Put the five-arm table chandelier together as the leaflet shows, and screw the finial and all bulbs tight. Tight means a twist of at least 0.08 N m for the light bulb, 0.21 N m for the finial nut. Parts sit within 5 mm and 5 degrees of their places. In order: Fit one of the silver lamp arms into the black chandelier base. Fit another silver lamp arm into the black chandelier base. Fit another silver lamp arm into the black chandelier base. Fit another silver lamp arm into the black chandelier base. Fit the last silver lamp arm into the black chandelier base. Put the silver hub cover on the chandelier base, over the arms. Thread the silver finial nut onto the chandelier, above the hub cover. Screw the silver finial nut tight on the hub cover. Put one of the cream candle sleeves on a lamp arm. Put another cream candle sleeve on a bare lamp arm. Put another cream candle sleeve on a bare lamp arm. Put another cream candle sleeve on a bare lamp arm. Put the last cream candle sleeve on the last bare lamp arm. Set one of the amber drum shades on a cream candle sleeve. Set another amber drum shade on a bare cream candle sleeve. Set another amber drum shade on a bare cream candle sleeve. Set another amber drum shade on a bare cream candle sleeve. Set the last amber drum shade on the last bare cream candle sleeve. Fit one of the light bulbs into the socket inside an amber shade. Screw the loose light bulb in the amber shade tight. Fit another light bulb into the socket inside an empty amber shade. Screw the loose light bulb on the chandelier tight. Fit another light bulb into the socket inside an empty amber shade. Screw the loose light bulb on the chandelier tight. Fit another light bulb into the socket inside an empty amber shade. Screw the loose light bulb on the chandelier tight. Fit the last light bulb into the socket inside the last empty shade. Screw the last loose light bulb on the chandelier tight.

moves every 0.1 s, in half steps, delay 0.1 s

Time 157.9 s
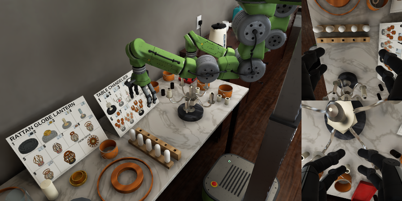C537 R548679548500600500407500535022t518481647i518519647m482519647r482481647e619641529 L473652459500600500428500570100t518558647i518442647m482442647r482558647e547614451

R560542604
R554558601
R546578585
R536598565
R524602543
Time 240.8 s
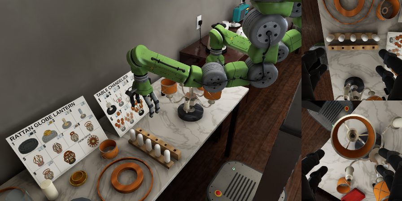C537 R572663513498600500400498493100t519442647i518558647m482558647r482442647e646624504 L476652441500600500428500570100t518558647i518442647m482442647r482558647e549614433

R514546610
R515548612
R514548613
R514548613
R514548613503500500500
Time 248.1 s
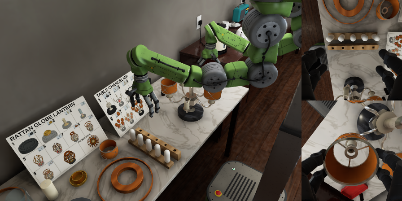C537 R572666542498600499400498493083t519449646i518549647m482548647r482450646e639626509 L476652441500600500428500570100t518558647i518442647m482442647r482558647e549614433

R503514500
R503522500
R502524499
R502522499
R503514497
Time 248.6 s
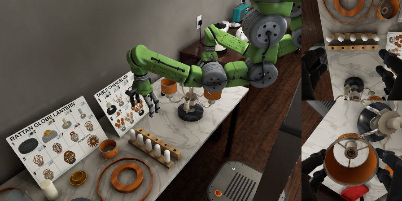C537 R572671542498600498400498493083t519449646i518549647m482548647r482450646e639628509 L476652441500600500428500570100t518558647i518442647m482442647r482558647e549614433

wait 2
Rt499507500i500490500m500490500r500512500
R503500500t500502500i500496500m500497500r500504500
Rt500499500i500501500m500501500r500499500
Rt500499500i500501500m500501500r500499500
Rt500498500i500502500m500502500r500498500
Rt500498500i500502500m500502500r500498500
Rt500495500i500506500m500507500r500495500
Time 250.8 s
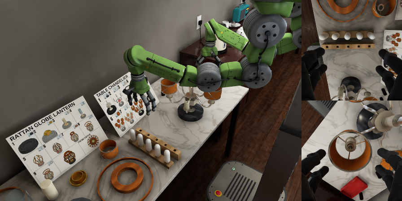C537 R571663545498600499400498493094t519445646i518555647m482555647r482446646e638624510 L471657450500600500428500570100t518558647i518442647m482442647r482558647e545615436

R484482597i500488500m500488500r500513500 L467580569e471522528
R489484616t500505500i500489500m500489500r500506500 L469588565
R510484621t500503500i500495500m500495500r500505500 L475594556
R536482617503500500500t500505500i500496500m500496500r500504500 L480596547
R568484600t500498500i500495500m500495500r500505500 L488592532
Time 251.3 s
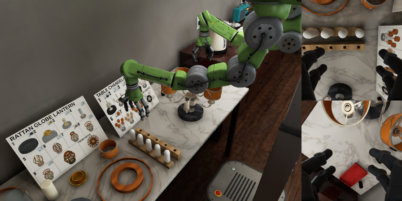C537 R569658573499600498400499493067t519457646i518540647m482540647r482459646e627617523 L462680467501600499428501570100t518558647i518442647m482442647r482558647e536621444

R594482583t500502500i500489499m500490499r500510499 L495578518
R612484561502500499500t500501500i500499500m500499500r500501500e537482512 L500560506
R620484546t500506500i500496500m500496500r500504500 L501544502
R624488538t500503500i500505500m500504500r500496501 L502524499
R624488538e540502500
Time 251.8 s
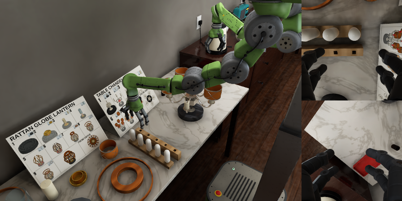C537 R596654592499600498400498493056t519461647i518534647m482534646r482466646e634612529 L461698471501600500428500570100t518558647i518442647m482442647r482558647e533624446

R624488538i500504500m500504500e535502507 L502500499
R624488538e533500511 L503500500500500500500
R624488538502500496500e530496516
R624488538
R622488537
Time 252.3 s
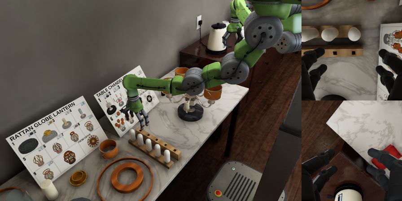C537 R629651602499600499400499493060t519462647i518538647m482538646r482462647e644612531 L461698471500600500428500570100t518558647i518442647m482442647r482558647e533625446

R621486535
R611488533
R597490529
R575492522
R552494513
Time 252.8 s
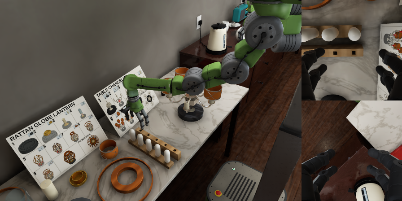C537 R657648612499600499400499493060t519462647i518538647m482538646r482462647e652608538 L461698471500600500428500570100t518558647i518442647m482442647r482558647e533625446

R527496506
hold
hold
hold
hold
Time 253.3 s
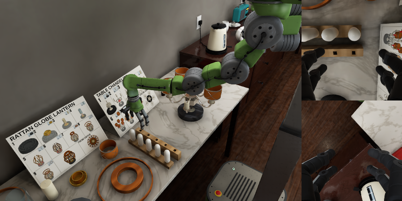C537 R662647613500600499400500493060t519462647i518538647m482538646r482462647e655607540 L461698471500600500428500570100t518558647i518442647m482442647r482558647e533625446

R503500497
L502498496
hold
hold
hold
B501503500
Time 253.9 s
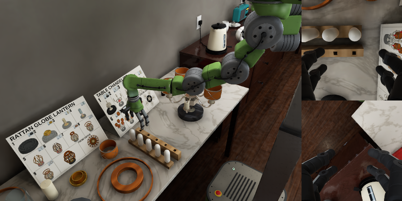C537 R662648613500600499400500493060t519462647i518538647m482538646r482462647e655607540 L461698471500600500428500570100t518558647i518442647m482442647r482558647e533625446

B504513500
B509526500
B514539500
B517548501
B519554501
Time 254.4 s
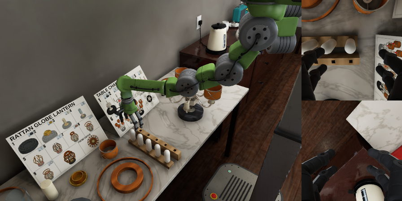C537 R652648607499600499400499493060t519462647i518538647m482538646r482462647e645607534 L450697465499600500428500570100t518558647i518442647m482442647r482558647e524625441

B520556500
B519554500
B517547500
B514538500
B509525500
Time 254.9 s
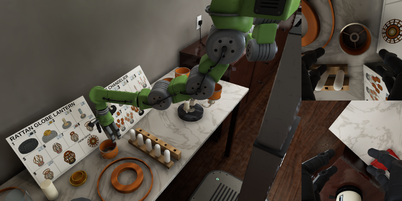C537 R624647591501600500400501493060t519462647i518538647m482538646r482462647e619607520 L422699449500600501428500569100t518558647i518442647m482442647r482558647e498625426

B504512501
hold
hold
hold
hold
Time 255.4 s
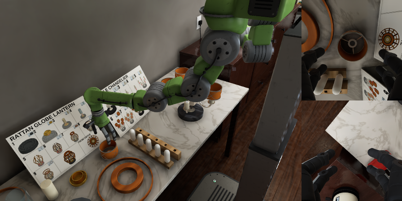C537 R621648590500600499400500492060t519462647i518538647m482538646r482462647e613607517 L419698447500600500428500569100t518558647i518442647m482442647r482558647e492626422

hold
hold
hold
hold
hold
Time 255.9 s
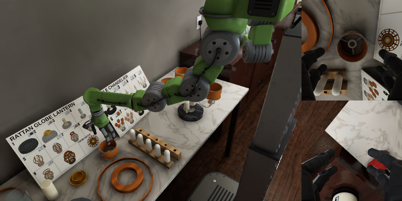C537 R620647590500600499400500492060t519462647i518538647m482538646r482462647e613607517 L418698447500600500428500569100t518558647i518442647m482442647r482558647e492625423

L505510503
L505526506
L505544506
L503552503
L503548500
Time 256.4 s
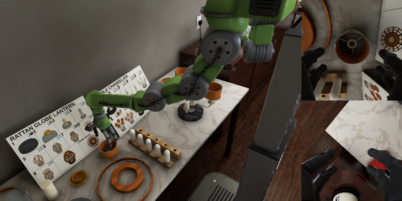C537 R620648590500600499400500492060t519462647i518538647m482538646r482462647e613607517 L420705448500600500428500569100t518558647i518442647m482442647r482558647e491626423

L502536499
L502518499
hold
hold
hold
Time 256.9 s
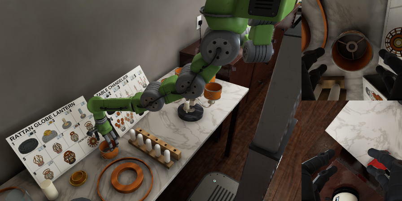C537 R620648590500600499400500492060t519462647i518538647m482538646r482462647e613607517 L420712448500600500428500569100t518558647i518442647m482442647r482558647e489626424

L500518497
L499538498
L499544498
L499536498
L502522496
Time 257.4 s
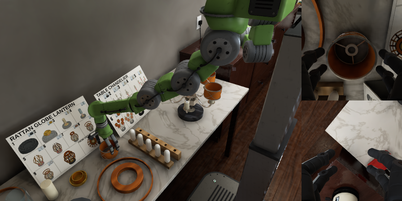C537 R620648590500600499400500492060t519462647i518538647m482538646r482462647e613607517 L419719448501600500428500569100t518558647i518442647m482442647r482558647e486624425

hold
hold
Lt500496500i500503500m500502500r500497500
Lt500493500i500505500m500504500r500495500
Lt500495500i500505500m500504500r500495500
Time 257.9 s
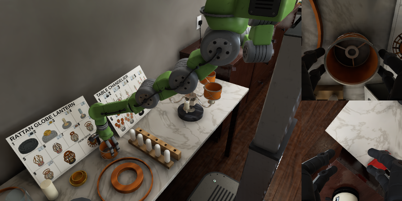C537 R620648590500600499400500492060t519462647i518538647m482538646r482462647e613607517 L419721448500600500428500569097t518556647i518443647m482443647r482557646e484623425

Li500505500m500505500r500495500
L502498499i500505500m500505500r500495500
Lt500499500i500505500m500505500r500495500
Lt500498500i500505500m500505500r500495500
Lt500497500i500500501m500505500r500499500
Lt500501500i500502500m500501500r500498500
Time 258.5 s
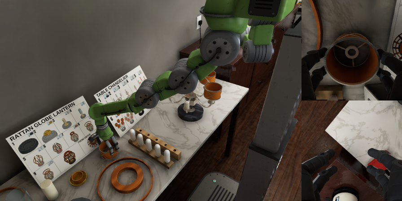C537 R620648590500600499400500492060t519462647i518538647m482538646r482462647e613607517 L419721448500600500428500569086t518552647i518449646m482450647r482551646e484623426

Lt500497500i500508500m500506500r500492500
Lt500493500i500514500m500512500r500486500
Lt500490500i500516500m500515500r500483500
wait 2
L502480499
L504458499
L511436501
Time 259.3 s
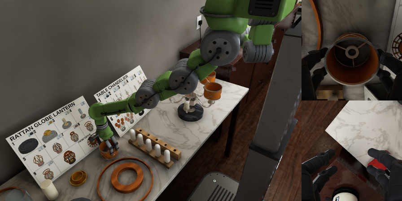C537 R620648590500600499400500492060t519462647i518538647m482538646r482462647e613607517 L419720448500600500428500569084t518551647i518451647m482452647r482550646e485624425

L522418504
L539406511
L557402520
L575410528
L588422534
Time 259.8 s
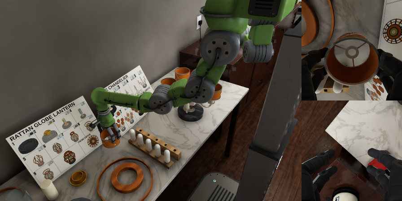C537 R620648590500600499400500492060t519462647i518538647m482538646r482462647e613607517 L427698451499600500428499569084t518551647i518451647m482452647r482550646e499630422

L598438537
L605448538
L609458540
L612466540
L612472540
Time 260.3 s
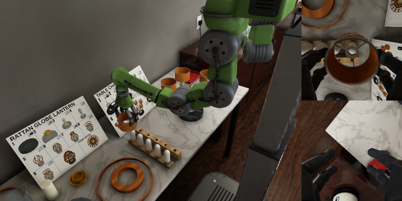C537 R620648590500600499400500492060t519462647i518538647m482538646r482462647e613607517 L453682461498600500428499569084t518551647i518451647m482452647r482550646e518632421

L613474542
L613474542502500496500
L614474539
L615476541
L613476542
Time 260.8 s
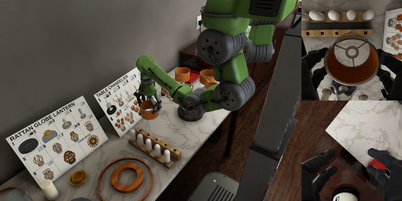C537 R620648590500600499400500492060t519462647i518538647m482538646r482462647e613607517 L483674472499600501428499569084t518551647i518451647m482452647r482550646e533632417

Re500502500 L612474540e525484492
L612474540
L614474539
L611476539
L598480534
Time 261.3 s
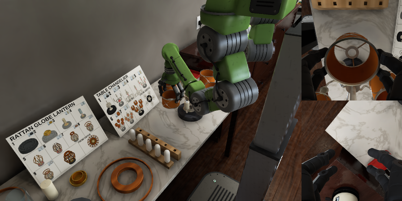C537 R620648590500600499400500492060t519462647i518538647m482538646r482462647e613607517 L513667484499600501428499569084t518551647i518451647m482452647r482550646e540630415

L583488528502502499500
L557500520
L536512511
L517512504
hold
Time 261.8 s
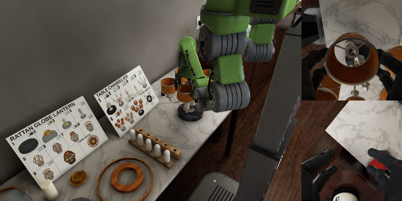C537 R620648590500600499400500492060t519462647i518538647m482538646r482462647e613607517 L532666491499600501428499570084t518551647i518451647m482452647r482550646e542630418

L500500497502500499500
hold
hold
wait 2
L499500496
hold
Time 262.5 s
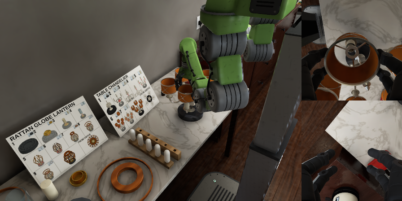C537 R620648590500600499400500492060t519462647i518538647m482538646r482462647e613607517 L532667491500600502428499570084t518551647i518451647m482452647r482550646e542631418

hold
hold
R500496497 L502500496
L503504492
L502512493
L502520496e500506494
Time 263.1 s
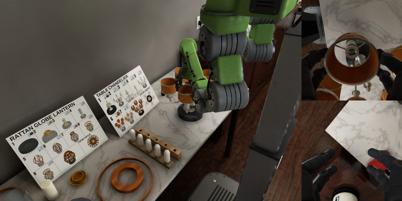C537 R620647590500600499400500492060t519462647i518538647m482538646r482462647e613607517 L532668490500600502428499570084t518551647i518451647m482452647r482550646e542631418

L502524499e500504497
L500524497
L500512497
L500502497
hold
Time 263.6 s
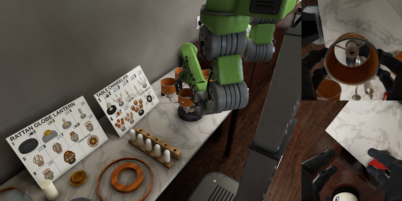C537 R620647590500600499400500492060t519462647i518538647m482538646r482462647e613607517 L533673491500600502428499570084t518551647i518451647m482452647r482550646e542633417

hold
Lt500493500i500511500m500510500r500488500
Lt500498500i500504500m500503500r500496500
Lt500501500i500499500m500499500r500501500
Lt500501500i500499500m500499500r500501500
Lt500502500i500498500m500498500r500502500
Lt500502500i500498500m500498500r500502500
Lt500505500i500495500m500494500r500505500
Lt500504500r500504500
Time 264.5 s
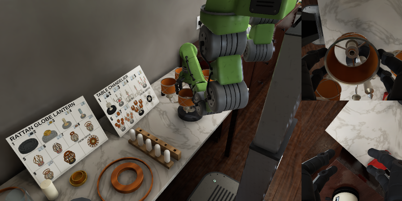C537 R620647590500600499400500492060t519462647i518538647m482538646r482462647e613607517 L533673491500600502428499570090t518554647i518448647m482449647r482553646e542633416

Lt500502500
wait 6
L500500497
hold
L500500497
hold
hold
L500484497500486500500
L500466497500474500500e500476506
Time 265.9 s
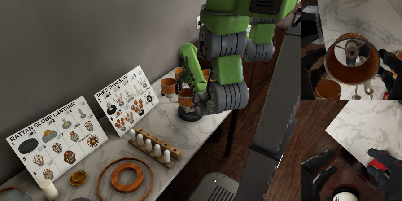C537 R620647590500600499400500492060t519462647i518538647m482538646r482462647e613607517 L533673491500600502428499570096t518557647i518444647m482444647r482556646e542633416

L499454498500472500500e500464506
L496448495500474500500t500495500i500502500m500502500r500497500e498458504
L482448489500478500500t500489500i500508500m500508500r500491500e497454500
L463452485499480498500t500487500i500512500m500512500r500487500e495456497
L436474476499472498500t500492500i500512500m500512500r500487500
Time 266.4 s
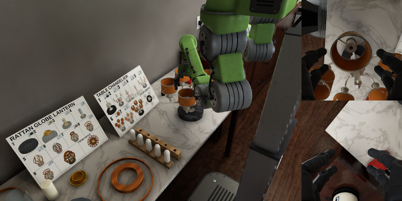C537 R620647590500600499400500492060t519462647i518538647m482538646r482462647e613607517 L531661490500600502414499551089t518551647i518447647m482447647r482553646e542624417

L414500469500464500500t500496500i500512500m500512500r500488500
L396524463500458500500t500497500i500512500m500512500r500488500e488508492
L386538461498452501500t500496500i500512500m500512500r500488500e485512498
L385544459498450501500t500493500i500512500m500512500r500488500
L385544459498450501500t500489500i500512500m500512500r500488500
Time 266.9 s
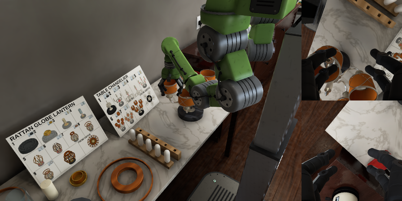C537 R620647590500600499400500492060t519462647i518538647m482538646r482462647e613607517 L507662482501600501402500519060t518541647i518466647m482465647r482534646e539623415

L385542459498450501500t500488500i500511500m500511500r500490500
L384544458500450503500t500488500i500505500m500505500r500495500
L382546459500452503500t500497500
L385548459500452503500t500496499i500508498m500508498r500492498
L391558460500454503500t500497500i500502500m500502500r500498500
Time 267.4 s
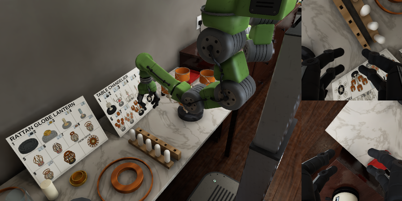C537 R620647590500600499400500492060t519462647i518538647m482538646r482462647e613607517 L476675472501600501404501473032t518526647i518478647m482478647r482522646e530629419

L400570465500458503500t500495500
L424580473500468503500t500499500i500499500m500499500r500501501
L450582482500478503500t500496498i500506498m500506498r500495498
L475572490500488503500t500498500i500499500m500499500r500501500
L490552495
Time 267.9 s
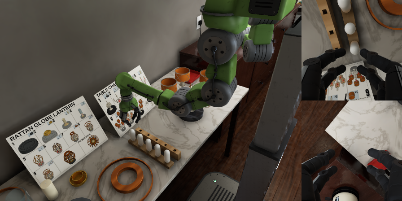C537 R620647590500600499400500492060t519462647i518538647m482538646r482462647e613607517 L453694464502600500418501443023t518522646i518482646m482482646r482518646e517635422

L499528498
hold
hold
L502498499501500502500
hold
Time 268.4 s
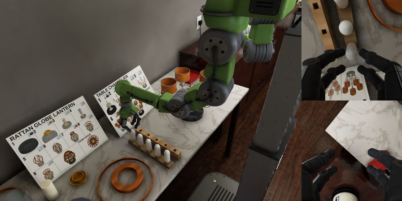C537 R620647590500600499400500492060t519462647i518538647m482538646r482462647e613607517 L452701464501600500419500441024t518520647i518480646m482480646r482520646e517637422

hold
L499518498
L499536498
L502548499
L502552499
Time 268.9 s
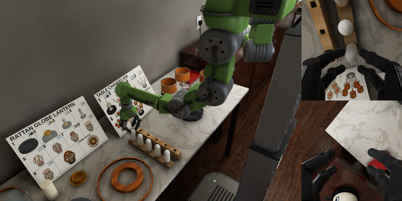C537 R620647590500600499400500492060t519462647i518538647m482538646r482462647e613607517 L452705464500600500419500441024t518520647i518480646m482480646r482520646e517637423

L500546497
L500534497
L500518497
hold
hold
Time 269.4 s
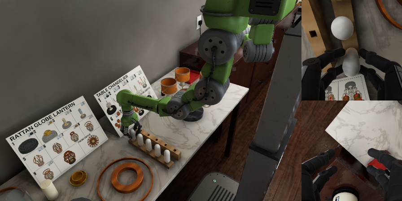C537 R620647590500600499400500492060t519462647i518538647m482538646r482462647e613607517 L452715464500600500419500441024t518520647i518480646m482480646r482520646e516639423

L502500499t500497500i500502500m500502500r500498500
Lt500495500i500504500m500504500r500496500
Lt500495500i500504500m500505500
Lt500495500i500504500m500505500r500496500
Lt500495500i500504500m500505500r500496500
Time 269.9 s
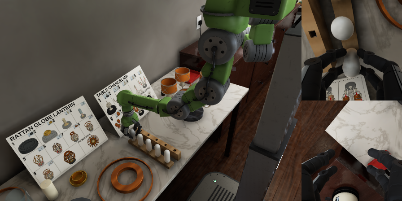C537 R620647590500600499400500492060t519462647i518538647m482538646r482462647e613607517 L452716464500600500419500441016t518516647i518483646m482483646r482517646e516639423

Lt500495500i500504500m500505500r500496500
Lt500495500i500505500m500505500r500496500
Lt500497500i500505500m500502500r500496500
Lt500501500i500505500m500499500r500496500
Li500499500r500495501
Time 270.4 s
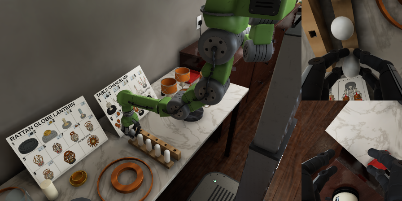C537 R620647590500600499400500492060t519462647i518538647m482538646r482462647e613607517 L452716464500600500419500441005t518510647i518488647m482489647r482511646e516639423

Lt500495498i500504498m500505498r500497498
Lt500491497i500509496m500511496r500492496
Li500510496m500512496
hold
hold
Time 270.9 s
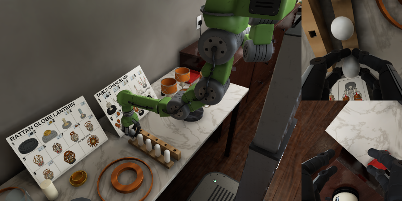C537 R620647590500600499400500492060t519462647i518538647m482538646r482462647e613607517 L452716464500600500419500441000t519507646i518491646m482491646r482509646e516639423

L500482497
L500464497
L500450497
L501446502500498500500t499494497i500509496m500509496r500491496
L505448515500494500500t499493496i500510495m500511495r500490495
